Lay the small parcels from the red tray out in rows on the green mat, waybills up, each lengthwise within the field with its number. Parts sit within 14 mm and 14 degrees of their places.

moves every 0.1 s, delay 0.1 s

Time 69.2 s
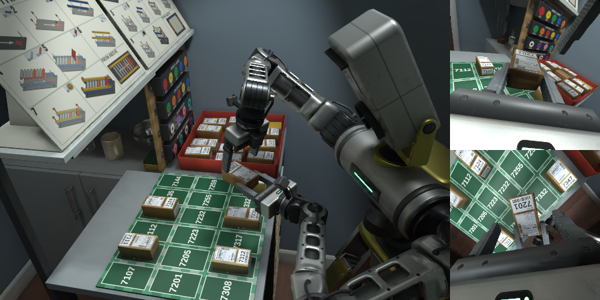C534 R503643445483597519573500568096e523599505 L507655441432500574573497568054e531646330

hold
L500500500501500500500
hold
hold
R499513501500500500478
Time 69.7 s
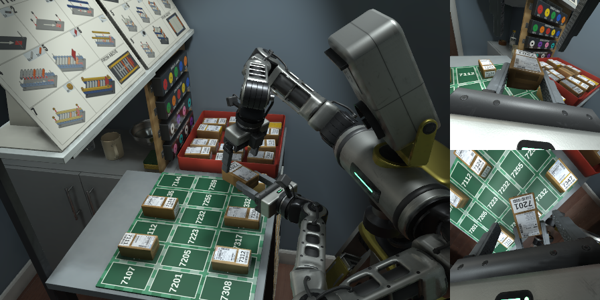C534 R503643445482597519573500568096e523599505 L507654441432500573573500568054e531645330

R498526502
R497533503500499500500
R498531502
R499521501
R499509500
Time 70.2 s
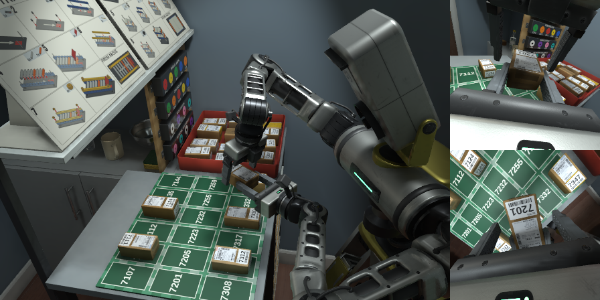C534 R502655446482597519573500569095e521604507 L507655441432500573573500568054e531645330

R500502500
hold
R500500500
R500500500500500500476
hold
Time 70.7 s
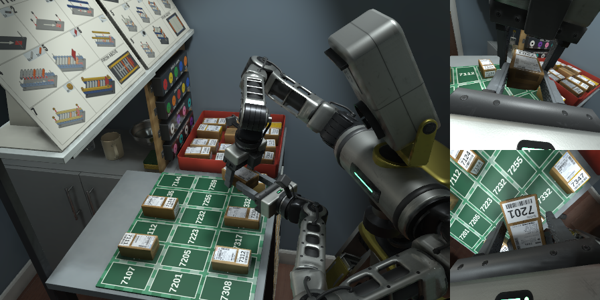C534 R502658446482597519573500569074e520605507 L507655441432500573573500568054e531645330

hold
hold
L500500501500500500519
R500500500500500500494
L500500500
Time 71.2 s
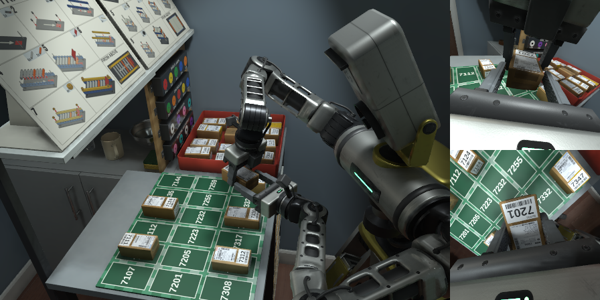C534 R502658446482597519573500569054e520605507 L507654441432500573573500568073e531645330

hold
R498500501 L502500498
R489501505 L512501488
R479503507 L522503476
R472507493500496500500e493501492 L529509468500502500500
R469512475500492501500 L531516467500504500500
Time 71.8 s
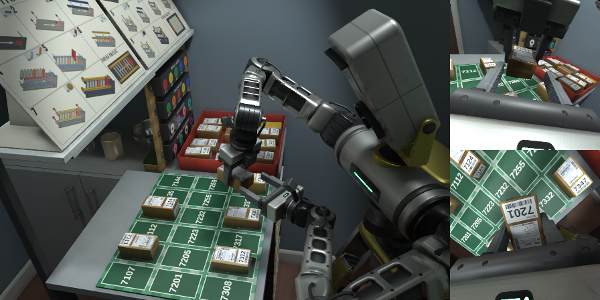C534 R498659448483597519573500569054e520607508 L512655436432500573573500568073e533646326

R469515462500488501500 L528525469500505500500
R470516456500485500500 L525532472500506500500e533518464
R470516453499484500500 L524535473500507500500e538516463
R471516451499483501500 L526535472501508500500e543514464
R471516451499483501500 L527529474500507500500
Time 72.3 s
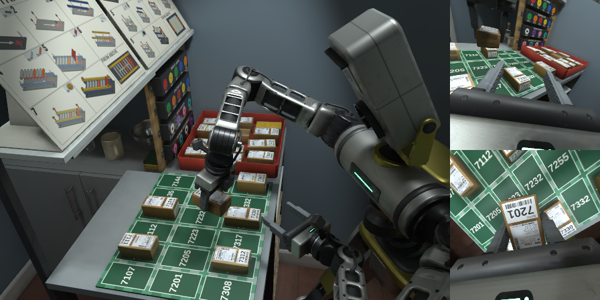C534 R481667429480597515556499583054e510608490 L527669419439500580580500561073e549654306

R472515452499483501500 L525521478499505500500
R472516453499483501500 L516510488500503500500
R472518453500485501500 L505503496
R473524456500488501500
R477531462499492500500 L499500500
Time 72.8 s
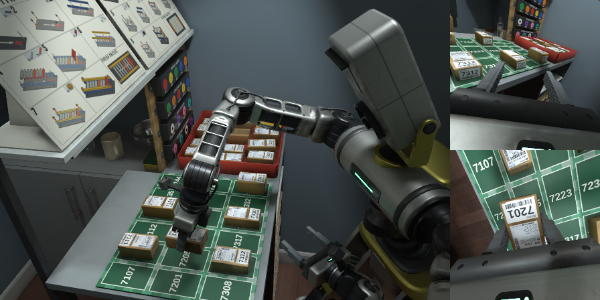C534 R465676404476597508529499596054e502615467 L537678410446500584584500554073e564657295

R485536475499496500500
R493537487
R498527495
R500514498
hold
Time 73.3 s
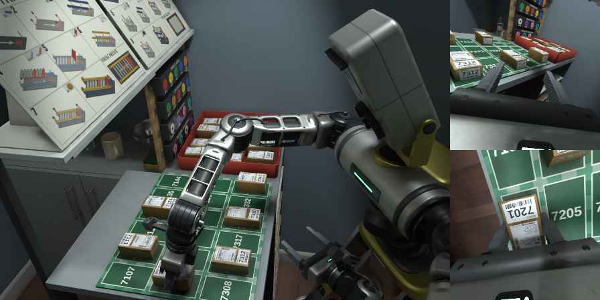C534 R458693392475597506521500598054e501626454 L536678410446500584584500554073e564657295

R500501500
R500500500
hold
R500500500500500500510
R500500500500500501507
hold
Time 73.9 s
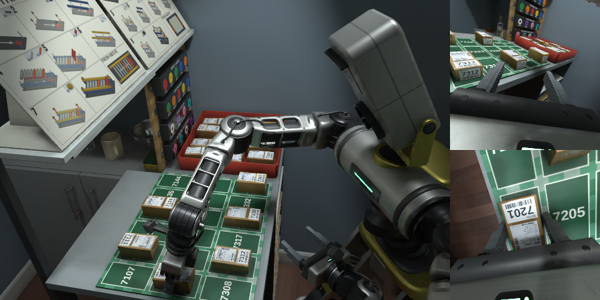C534 R458694392475597505521500598064e501627453 L536678410446500584584500554073e564657295

R500500500500500500500
R500497500500500500515
R500482500
R501466503
R504463513
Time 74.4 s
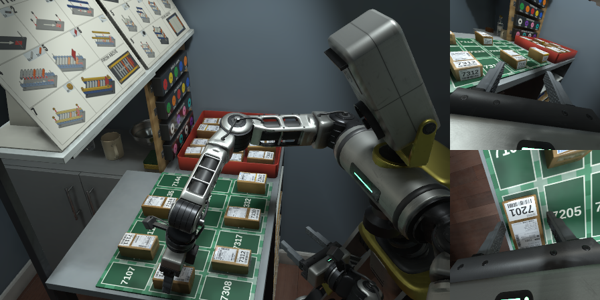C534 R458689392474596505521500598076e501625454 L536678410446500584584500554073e564657295

R507469525500500499500e502477529
R510479539
R513489549500500499500
R514496554
R514500555500500499500
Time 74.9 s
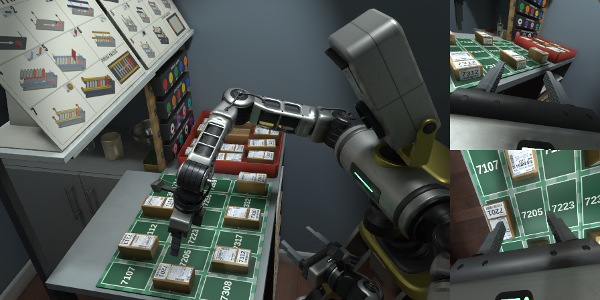C534 R463677411475597505521501598076e503615472 L536678410446500584584500554073e564657295

R515501555
R514501555500499498500
R514501555
R514501555
R514501555501500499500
